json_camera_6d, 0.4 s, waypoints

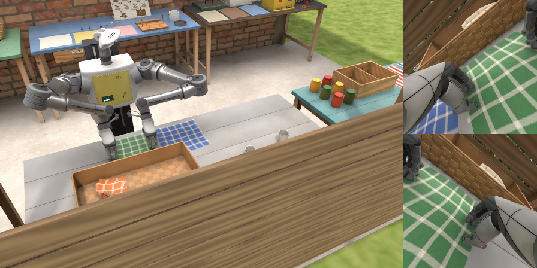R -488 106 1741, 0 78 62, 43 56 -71, 30, tips 15 28 134, 25 74 135, 7 74 135, -11 74 131. L -300 55 1805, 0 78 63, -43 -57 70, 29, tips 15 -28 134, 25 -73 135, 6 -73 135, -11 -74 131. Base. Camera 1188, 0 -78 -62
{"right": {"position": [-0.488, 0.106, 1.741], "rotation": [0.904, -0.265, 0.336, 0.428, 0.563, -0.707], "gripper": 0.030, "thumb": [0.015, 0.028, 0.134], "index": [0.025, 0.074, 0.135], "middle": [0.007, 0.074, 0.135], "ring": [-0.011, 0.074, 0.131]}, "left": {"position": [-0.300, 0.055, 1.805], "rotation": [-0.905, 0.265, -0.334, -0.426, -0.567, 0.704], "gripper": 0.029, "thumb": [0.015, -0.028, 0.134], "index": [0.025, -0.073, 0.135], "middle": [0.006, -0.073, 0.135], "ring": [-0.011, -0.074, 0.131]}, "base": [0.000, 0.000, 0.000]}

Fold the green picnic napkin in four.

{"right": {"position": [-0.488, 0.105, 1.742], "rotation": [0.908, -0.258, 0.330, 0.419, 0.568, -0.709], "gripper": 0.030, "thumb": [0.015, 0.027, 0.134], "index": [0.025, 0.073, 0.136], "middle": [0.007, 0.074, 0.135], "ring": [-0.011, 0.074, 0.131]}, "left": {"position": [-0.300, 0.057, 1.806], "rotation": [-0.905, 0.265, -0.333, -0.425, -0.563, 0.708], "gripper": 0.029, "thumb": [0.015, -0.027, 0.134], "index": [0.025, -0.073, 0.135], "middle": [0.006, -0.073, 0.135], "ring": [-0.011, -0.075, 0.131]}, "base": [0.000, 0.000, 0.000]}
